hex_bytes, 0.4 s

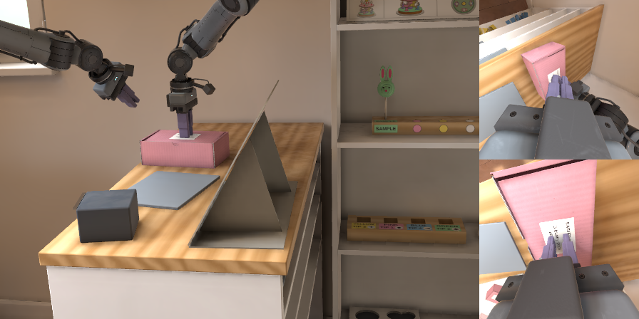R -175 449 1857, 1 100 2, 29 -2 96, 17. L -316 344 1821, 42 70 57, 42 -71 56, 6. Base. Camera 534, -1 28 96, 100 5 0

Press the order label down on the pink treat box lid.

8468067C7800800800D198068077F6800800800EA2800800800
